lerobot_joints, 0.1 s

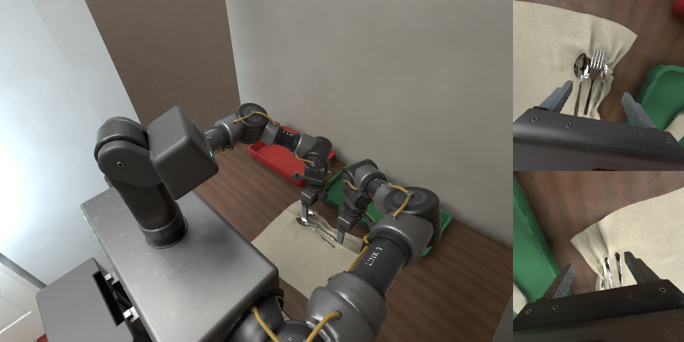R joints 86 2 -113 67 -67 6 66, 575 -69 899, 0 0 -100, -100 -1 0, 90. L joints 88 5 -114 71 -66 5 67, 573 85 903, 0 0 -100, 100 -1 0, 90. Torso joints 824. Base. Camera 10 -310 1755, 44 58 -68, 73 -67 -9
{"right_j1.pos": 86.3, "right_j2.pos": 2.1, "right_j3.pos": -113.2, "right_j4.pos": 66.8, "right_j5.pos": -67.2, "right_j6.pos": 5.7, "right_j7.pos": 65.8, "right_grip.pos": 82, "left_j1.pos": 87.5, "left_j2.pos": 4.9, "left_j3.pos": -114.3, "left_j4.pos": 71.1, "left_j5.pos": -65.8, "left_j6.pos": 5.2, "left_j7.pos": 67.3, "left_grip.pos": 82, "t1.pos": 824.0, "forward.pos": 0.0, "left.pos": 0.0, "turn_left.pos": 0.0}

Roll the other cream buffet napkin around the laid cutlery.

{"right_j1.pos": 86.7, "right_j2.pos": 0.6, "right_j3.pos": -112.4, "right_j4.pos": 67.1, "right_j5.pos": -68.3, "right_j6.pos": 5.8, "right_j7.pos": 67.3, "right_grip.pos": 82, "left_j1.pos": 88.1, "left_j2.pos": 6.4, "left_j3.pos": -113.5, "left_j4.pos": 73.7, "left_j5.pos": -66.5, "left_j6.pos": 4.5, "left_j7.pos": 68.9, "left_grip.pos": 82, "t1.pos": 824.0, "forward.pos": -0.2, "left.pos": 0.0, "turn_left.pos": 0.0}
